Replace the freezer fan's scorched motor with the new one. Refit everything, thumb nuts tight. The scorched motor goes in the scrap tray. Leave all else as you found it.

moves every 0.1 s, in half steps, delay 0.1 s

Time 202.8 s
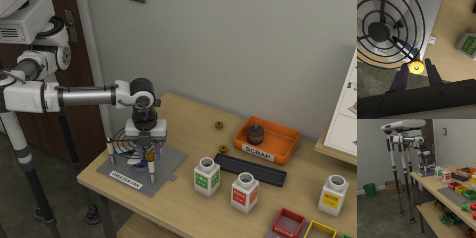C540 R467721471500600500600500503037e377655465

R499500498500386500500
R500500500500386500500e497522495
R500500500500386500500
R500500500498386501500e500520496
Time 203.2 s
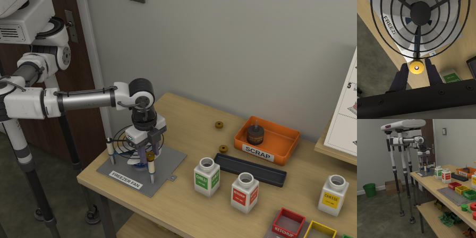C540 R467721471501600500564499577037e377661464

R500500500500386500500
R501500502500386500500e501516497
R502502499500386500500
R500500500498386501500e501516497
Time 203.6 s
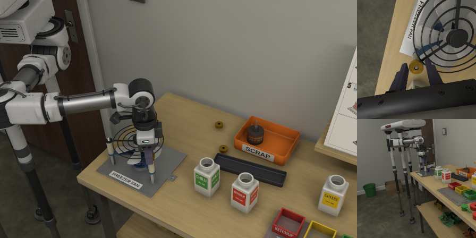C540 R467721471501600500483500599037e377665463

R500500500500388500500
R500500500500388500500e499512498
R500502500500386500500
R500500500498386501500e504512498
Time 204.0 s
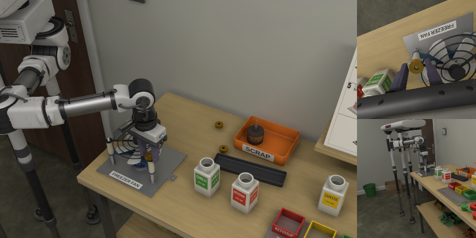C540 R467721471501600501415500552037e377669462

R500500500500386500500
R500500500500386500500e502510499
R500500500500386500500
R500500500500386500500e502510499
